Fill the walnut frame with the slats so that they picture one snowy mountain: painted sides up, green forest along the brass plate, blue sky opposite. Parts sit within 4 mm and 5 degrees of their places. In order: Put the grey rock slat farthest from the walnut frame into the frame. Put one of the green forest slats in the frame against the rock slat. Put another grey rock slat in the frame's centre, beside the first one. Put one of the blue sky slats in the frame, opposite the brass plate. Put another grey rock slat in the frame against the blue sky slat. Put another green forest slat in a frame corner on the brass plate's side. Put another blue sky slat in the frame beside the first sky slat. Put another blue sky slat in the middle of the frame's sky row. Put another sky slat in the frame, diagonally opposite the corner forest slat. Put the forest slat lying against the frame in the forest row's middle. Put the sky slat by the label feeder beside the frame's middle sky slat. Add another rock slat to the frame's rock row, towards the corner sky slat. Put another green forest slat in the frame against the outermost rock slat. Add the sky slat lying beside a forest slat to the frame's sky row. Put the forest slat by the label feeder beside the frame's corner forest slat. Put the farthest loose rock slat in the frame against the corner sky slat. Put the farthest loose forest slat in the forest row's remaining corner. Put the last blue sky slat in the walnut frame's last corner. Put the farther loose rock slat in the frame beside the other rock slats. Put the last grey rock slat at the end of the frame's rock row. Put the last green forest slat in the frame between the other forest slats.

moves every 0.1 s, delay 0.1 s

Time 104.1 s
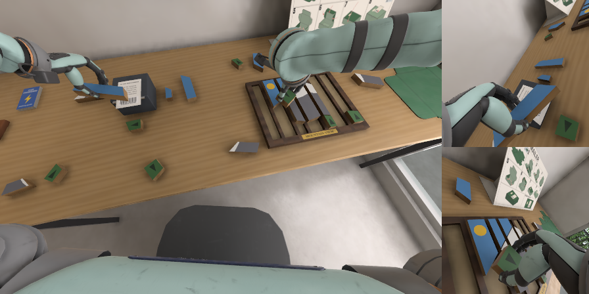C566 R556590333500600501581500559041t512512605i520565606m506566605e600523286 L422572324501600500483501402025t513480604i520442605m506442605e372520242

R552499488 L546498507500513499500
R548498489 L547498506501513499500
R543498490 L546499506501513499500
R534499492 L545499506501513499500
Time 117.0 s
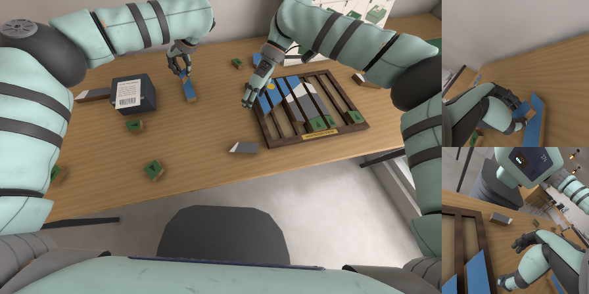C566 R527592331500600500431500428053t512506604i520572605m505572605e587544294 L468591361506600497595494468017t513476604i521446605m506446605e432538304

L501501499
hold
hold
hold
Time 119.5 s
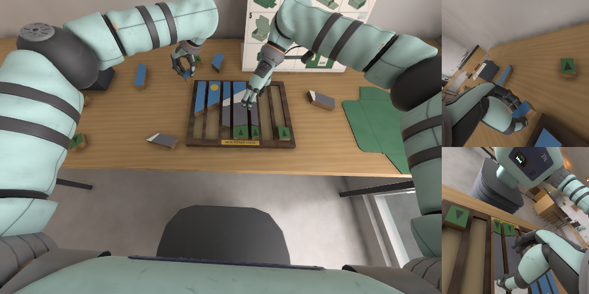C566 R527593331500600500431500428053t512506604i520572605m505572605e584544293 L470592362507600498595493470017t513476604i521446605m506446605e432539305

B502428528
B502429527
B501430526
B501432526
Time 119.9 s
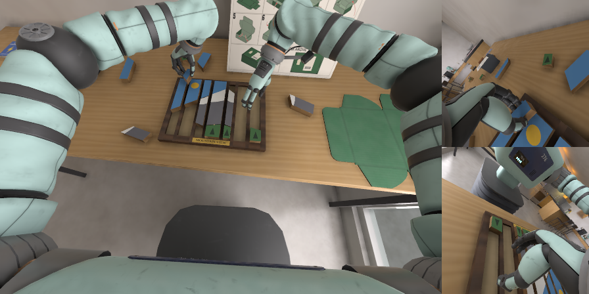C566 R527592331500600500431500428053t512506604i520572605m505572605e584544294 L470592362507600498595493470017t513476604i521446605m506446605e432539305

Lt501486496 B502435525
B502438524
B501441522
B501445521
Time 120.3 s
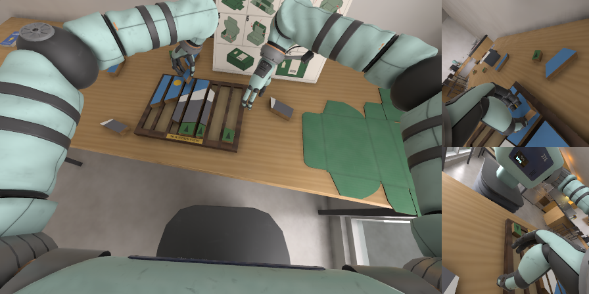C566 R527593331500600500431500428053t512506604i520572605m505572605e585544294 L470592362507600498595493470017t513476604i520446605m506446605e433539305

B501449520
B501453518
B500459515
B500464513
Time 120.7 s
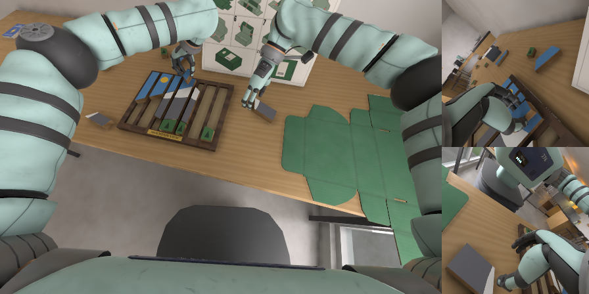C566 R527592331500600500431500428053t512506604i520572605m505572605e585544294 L470592362507600498595493470017t512476604i520446605m506446605e433539305

B500469512
B501475510
B501481507
B500487505
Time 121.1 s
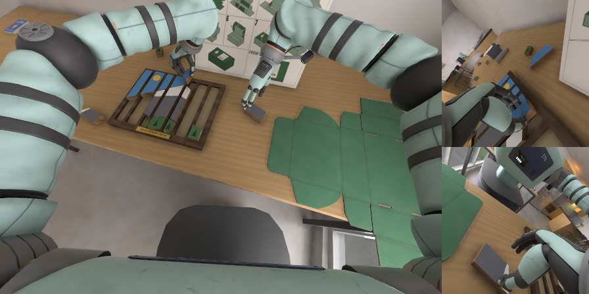C566 R527592331500600500431500428053t512506604i520572605m505572605e586544294 L470592362507600498595493470017t512476604i520446605m506446605e434539305

B500493503
hold
hold
hold
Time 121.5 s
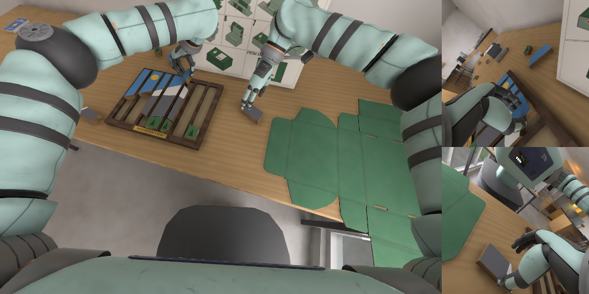C566 R527592331500600500431500428053t512506604i520572605m505572605e587544294 L470592362507600498595493470017t512476604i520446605m506446605e435539304

hold
hold
R500511497 L501502496501498500500e504493500
R499522495 L500505494502496499500e505485500
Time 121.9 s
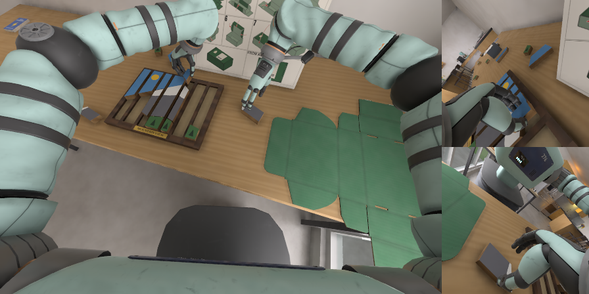C566 R527593331500600500431500428053t512506604i520572605m505572605e587544294 L470593362507600498595493471017t512476604i520446605m506446605e435539304

R499521496 L500506495e504492500
R499516498t500504500i500497500m500497500 L500505497
R499512499t500509500i500491500m500492500 L499506498
R500508499t500513500i500488500m500488500 L499506499
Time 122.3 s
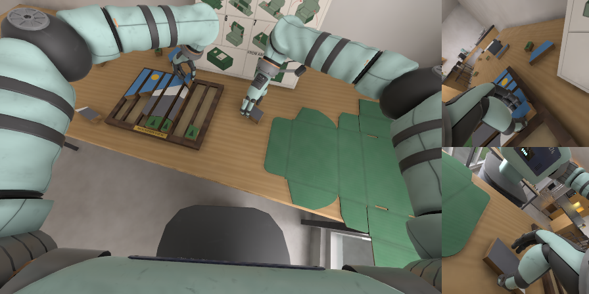C566 R527602330500600500431500428050t512508604i520570605m505571605e587550294 L470596360507600500596493473017t512476604i520446605m506446605e436535304

Rt500504500i500499500m500499499 L499506496
Rt501508499i499498499m500498499 L498505493e501498500
Rt501514498i499495499m500496498 L498503494
R500499498t501515498i499492499m500493499 L499501497
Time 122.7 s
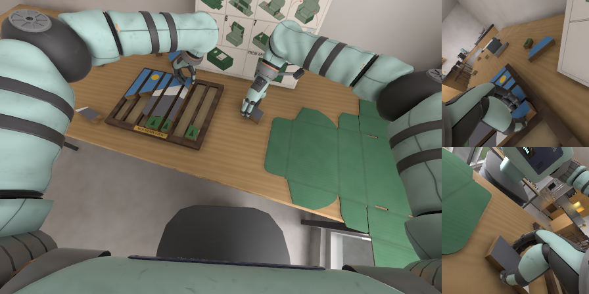C566 R527604330500600500431500428039t513514604i520566605m505566605e587551294 L470599359508600500596493473017t512476604i520446605m506446605e435535304

Rt501515497i499491499m500491498 L498501499
Rt501515497i499490499 L497500500
L499500500501500503500e508500501
Rt501516497 L500500499502500505500t501488497i498506498m500504498e513496501
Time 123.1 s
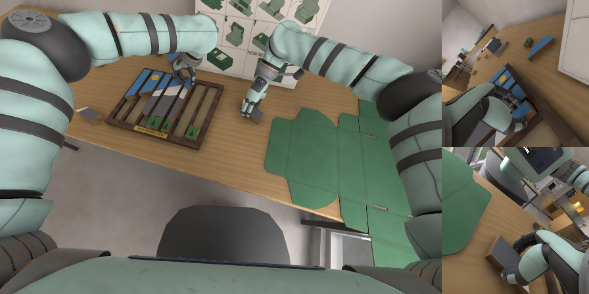C566 R527604330500600500431500428037t512515604i520565605m506565605e587551294 L469600359507600500596493473017t513476604i520447605m506447604e435535304

L502500499502500504500t500496499i499502499m500501499
L502499499501500503500t499500500i500499500m500499500e513498501
Lt500501500i501499500m500499500e510498501
Lt500502500i501498500m500498500
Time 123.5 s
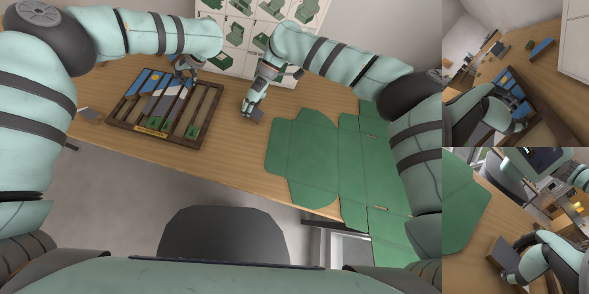C566 R527604330500600500431500428037t512515604i520564605m506565605e587551294 L470600359501600502596500473019t512478605i520446605m506445604e440532304

L500498499t500502500i500497500m500497500
Lt500502500m500497500
hold
Lm500497501
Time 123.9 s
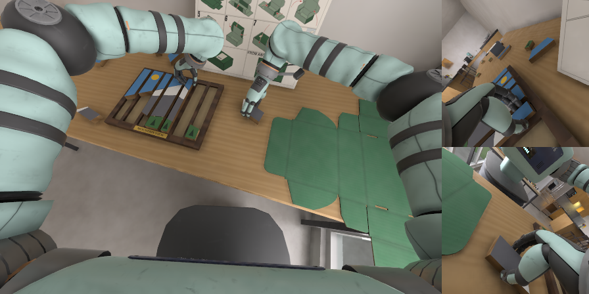C566 R527604330500600500431500428037t512515604i520564605m506565605e587551294 L470600359501600502596500473024t512480605i520443605m506444604e440532304

R499498499
R499485499
R500469499500501500500 L499497499
R500473499500513500500 L499495498m500497501
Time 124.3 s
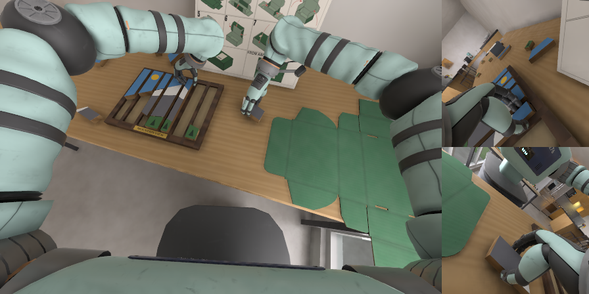C566 R527600330500600500431500428037t512515604i520564605m506565605e587550294 L470600359501600502596500473025t512480604i520443605m506443604e440532304

R499488499500529500500 L500492498
R500497499500538500500e528497486 L500485499i500499500m500500501
R501499499500540501500 L499478499t501501500i500497500m500499500
R500498498500540501500 L492478498500498500500t501507500i500492500m500494500
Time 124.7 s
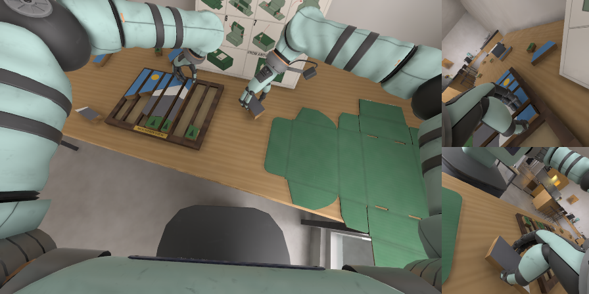C566 R527595330501600500406501465037t512515604i520564605m506565605e596546290 L470595359501600502596500473026t512480604i520442605m506441605e440529304

R499498498501540500500 L482483498500497500500t500513500i500487500m500488500
R499499499501540500500 L470490499500496500500t500512500i500489500m500489500e484492497
R498498499500539501500 L460496499500494500500i500493500
R492495491500530500500 L455498499499494500500
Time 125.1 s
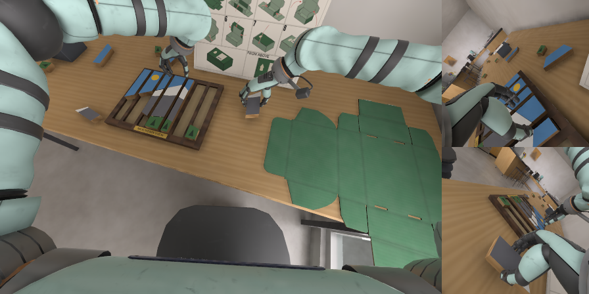C566 R527596330501600500403501525037t512515604i520564605m506565605e606541283 L460590360501600502598500478049t513491605i520430605m506430605e434524303

R483492481499519498500 L451499499499494500500
R483492482499511497500 L449499499500494500500
R488493488499507498500e492487505 L448498499500494501500
R494495493499504499500e494494504 L450498499499494501500
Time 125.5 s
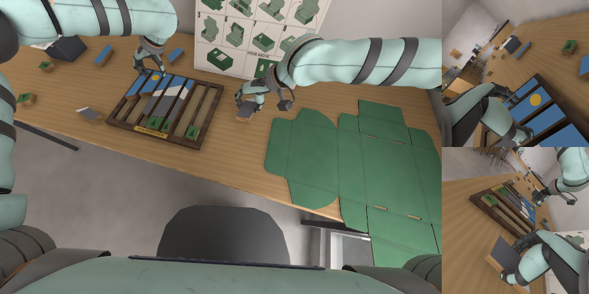C566 R522593325503600499413503549037t512515604i520564605m506565605e606533283 L442590360501600501599499486052t513493605i520428605m506428605e421523299

Re497499502 L451499498499494500500
L457500498500494501500
L466500499500495501500
L478503499500496501500
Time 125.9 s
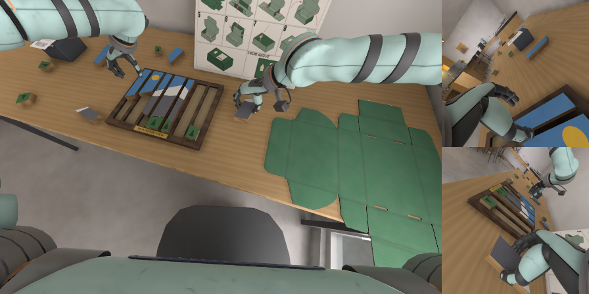C566 R521592323504600498415505552037t512515604i520564605m506565605e605531284 L419591359500600500600500496053t513494605i520428605m506428605e410524295

L488505499500497500500
L496503499
L499500498
hold
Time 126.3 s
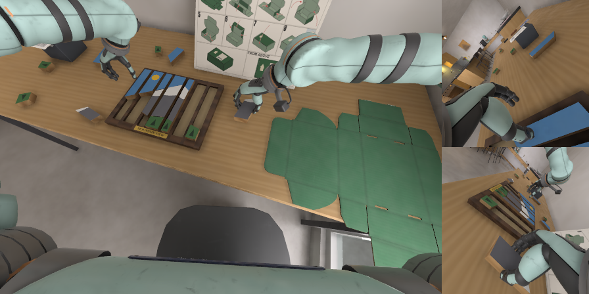C566 R521593323504600498415505552037t512515604i520564605m506565605e605531284 L414593359501600500600499500053t513494605i520428605m506428605e407525294

hold
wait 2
L501498499
R501499498 L502498499
Rt503517497m499493499
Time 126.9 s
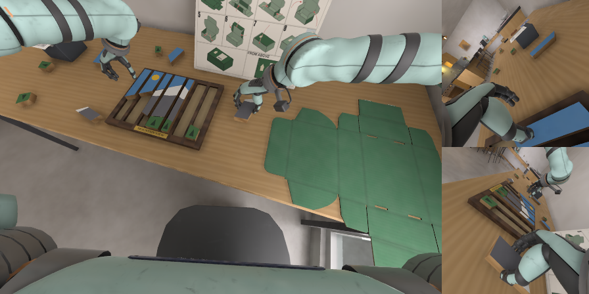C566 R521593323504600498415505552037t512515604i520564605m506565605e605531284 L414593359500600500600500500053t513494605i520428605m506428605e407525294

hold
hold
B501502501
B503509505
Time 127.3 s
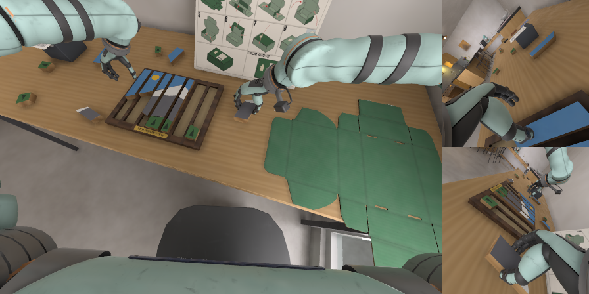C566 R521593323504600498415505552037t513515604i520565605m505565605e605531284 L414592359500600500600500500053t513494605i520428605m506428605e407525294

B506520512
Rt500516496i500491498 L496501500500500500500 B509533518
B512543524
B514551529
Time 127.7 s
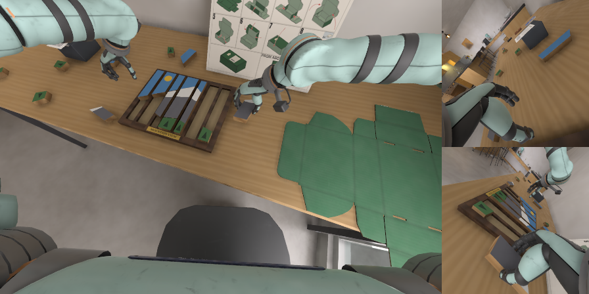C566 R520593323503600498415504552037t513515604i520564605m505565605e606531283 L413592360499600500600501500053t513494605i520428605m506428605e409526295

B515557532
B516561533
B516561533
B515558533
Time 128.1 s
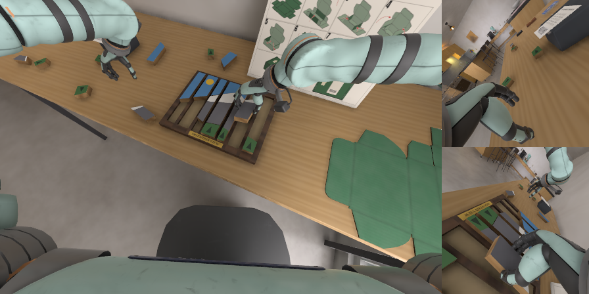C566 R521593323504600498415505552037t512515604i521564605m505565605e609531281 L414592359500600500600500500053t513494605i520428605m506428605e412525294

B514553530
B512545525
B510535520
B507524514
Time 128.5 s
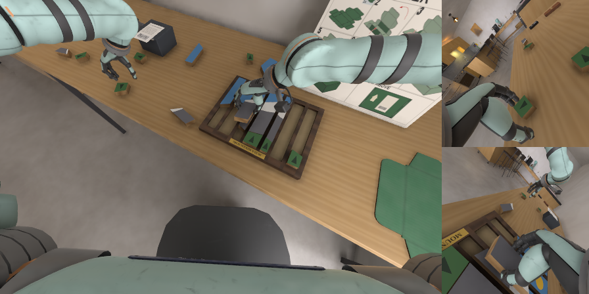C566 R522593323505600497415505552037t512515604i521564605m505565605e609531281 L415593359500600500600500500053t513494605i520428605m506428605e412525294

B503512507
hold
R503498498
hold
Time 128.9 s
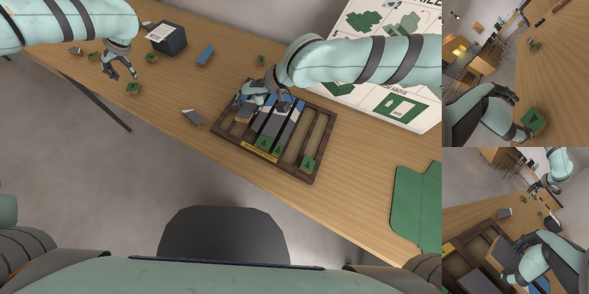C566 R522593323504600498415505552037t512515604i521564605m505565605e606531283 L415592359500600500600500500053t513494605i520428605m506428605e408525294

hold
hold
hold
hold
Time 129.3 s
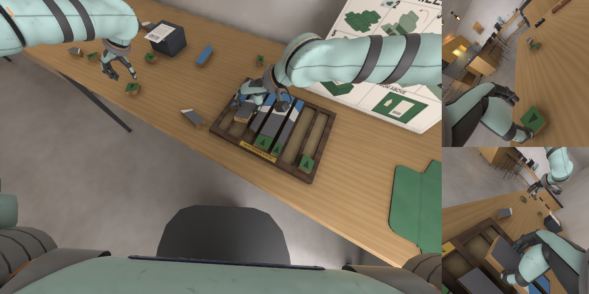C566 R521593323504600498415505552037t512515604i521564605m505565605e605531283 L415593360500600500600500500053t513494605i520428605m506428605e408525294

R502507499501501500500 L501511497
R502515500501501499500 L500523497
R501515500 L499523499
R500510499 L499517499t500497500i500503500m500503500
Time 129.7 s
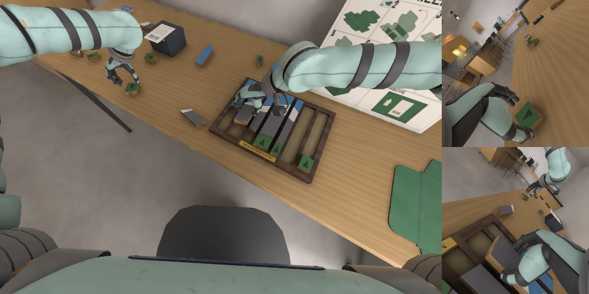C566 R521597324505600498415505552037t512515604i521564605m505565605e605533284 L414599359500600500600500500053t513494605i520428605m506428605e408528295

R500505498 L500511498t500491500i500509500m500508500
R500503498 L500507498t500488500i500512500m500512500
R499501499 Lt500498500i500501500m500501500
R497500501 Lt500493499i499502500m500502499
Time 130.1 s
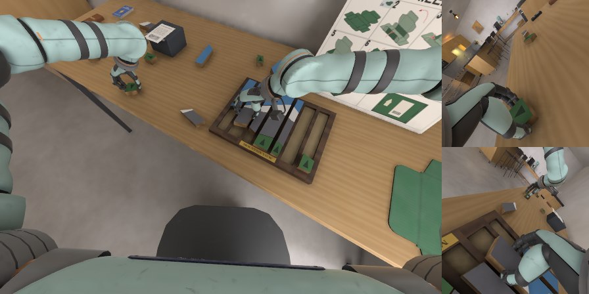C566 R521600323505600498415505552037t512515604i521564605m505565605e605535285 L414605359500600500600500500039t513487605i520436605m506436606e408532296

R498499500501500501500 Lt501487498i499505499m499504498
R501499499502500503500t501513498i499494499m500494499 Lt501484497i499508499m499507498
R503499500502500503500t500504500i500498500m500498500
R503499501502500502500t500499500i500501500m500501500 Lt501484497i499510498m500509498
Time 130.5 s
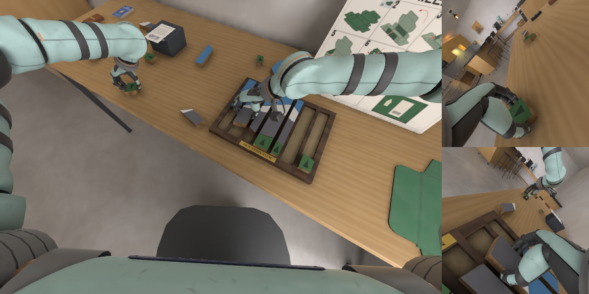C566 R521600324502600500415502553037t512515604i520564605m505565605e605536284 L414605359500600500600500500037t513485604i520435605m505435605e408532296

Rt500499500i500501500m500501500
Rt500499500i500502500m500502500
Rt500498500i500502500m500503500
Rt500496500i500504500m500504500
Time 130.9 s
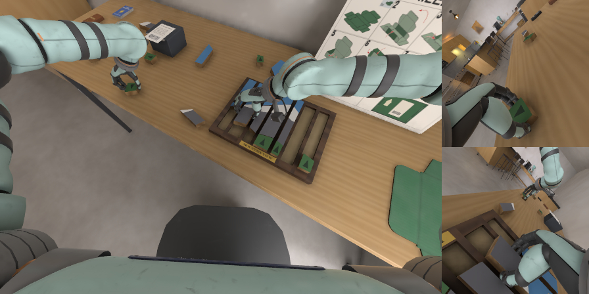C566 R521600324501600501415500553041t512513604i521566605m505567606e606537284 L414605359500600500600500500037t513485604i520436605m505436605e408532296

Ri500502500m500502500
Rt500496500
Rt500495500
L500498498
Rt500495500
Rt500494500
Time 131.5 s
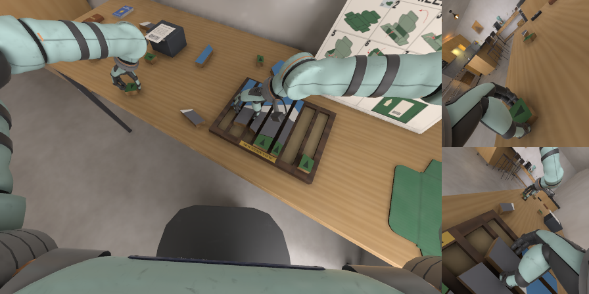C566 R521600325501600501415500553044t512512604i521569605m505569606e606537284 L414605359500600500600500500037t513486604i520436605m505436605e408532296

hold
hold
R501496499t500494500 L501481499
R501492498t500493500 L502464498500501500500
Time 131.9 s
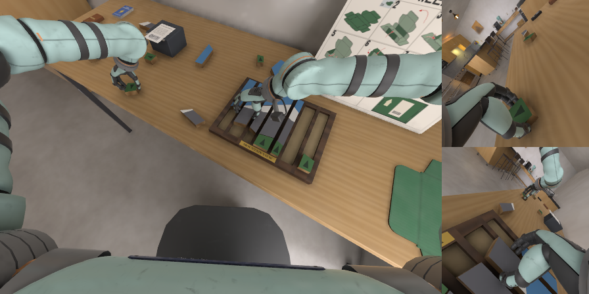C566 R521600325501600501415500553045t512511604i521569605m505569606e606537284 L414605359500600500600500500037t513486604i520436605m505436605e408532296

R501483498 L510462493500505500500
R502476500t500498500i500501500m500501500 L520470488500511500500
R506477507501501500500t501502500 L530482484499516499500
R511484516501503499500 L539494481499518499500
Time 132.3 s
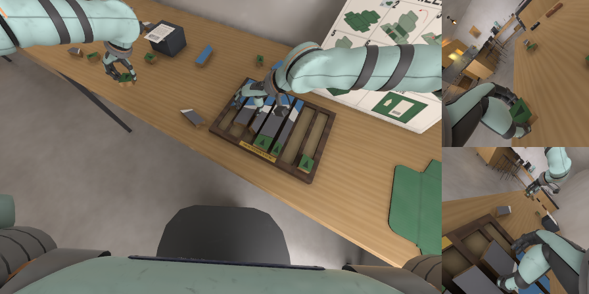C566 R522594325501600501415500553051t512505604i521569605m505569606e607533283 L418591357500600501600500491037t513486604i520436605m505436605e405523293

R517492527502504498500t501503500 L546498478499519499500
R522497535503504498500 L549499475499519499500
R526498540503504498500 L550499474500519499500
R528498542503504497500 L551498474500519499500
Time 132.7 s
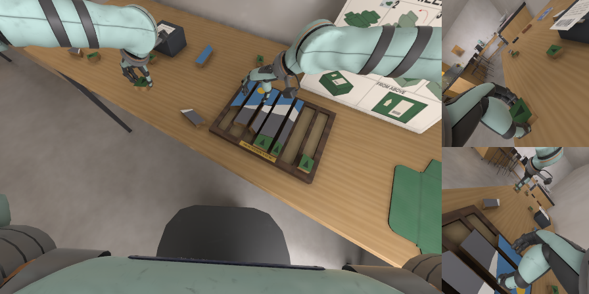C566 R529590336503600504418501557049t513508604i521570605m505570606e607532282 L437590347501600500593499463037t513486604i520436605m505436605e406520292

R529499543503504497500 L550499474499519499500
R529499544504504498500 L550499474499519499500
R529499544504504498500e487509511 L551499474499519499500
R528499544504504497500e483509512 L551499474499519499500
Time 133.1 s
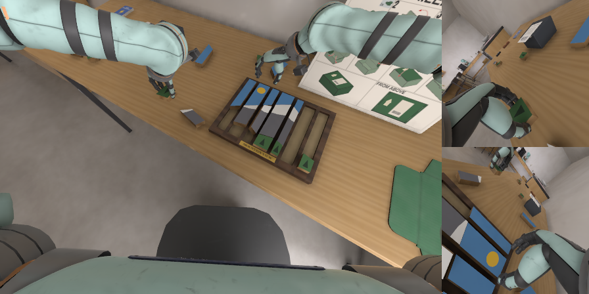C566 R540590353507600506421501561049t513508604i521570605m505570606e605535284 L456590338501600499581499441037t513486604i520436605m505436605e413517295

R528502544504505497500e479513514 L550498475500519498500
R527506542504505498500e475517516 L549498474500519498500
R523514535504504498500 L549499474500520498500
R517518527504504497500 L550499475500520499500
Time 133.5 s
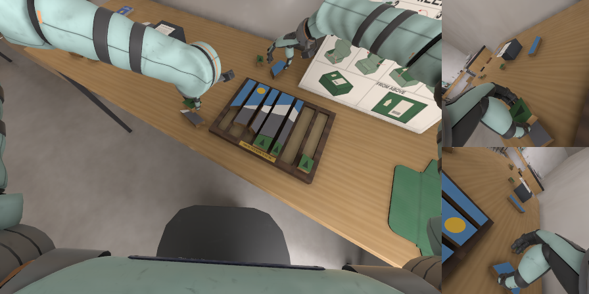C566 R554592376510599510425501566049t513508604i521570605m505570606e596540290 L481590326502600499557498418037t513486604i520436605m505436605e425517299

R511516517504503497500 L550499474499519499500
R506510508 L548499474500519498500e530510506
R502503502502501499500 L540501478500519498500e522517506
L531504483500518498500t500483497i500508499m500507499
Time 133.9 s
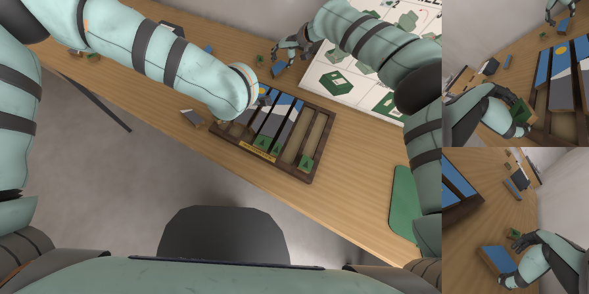C566 R560599385513598514428500569049t513508604i521570605m505570606e589546293 L503590315503600498531497405037t513486604i520436605m505436605e440518301

L519506490500513498500
R498498498 L509506495500511499500
L504503497500524498500
L501500498501540498500
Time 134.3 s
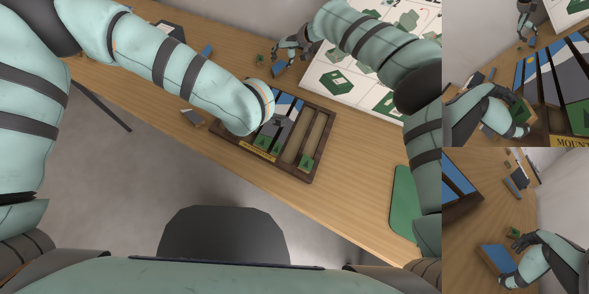C566 R560599385514598515428500570049t513508604i521570605m505570606e590546293 L513592310503600497509497400037t512485604i520436605m506435605e444524303

L498499499502546498500
L497499500502547498500
L498499500502548498500
L499498499502548498500
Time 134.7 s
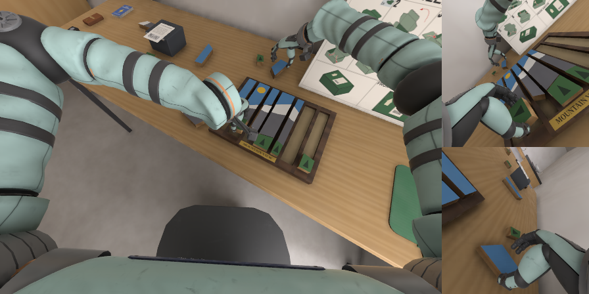C566 R560599385514598515428500570049t513508604i521570605m505570606e590546293 L513593309503600497447499415037t511485604i521436605m506435605e426536303

L499498500502548497500
L499499500501548497500
L499499500501548498500t503484497i499509499m499509498
L500498501501548498500
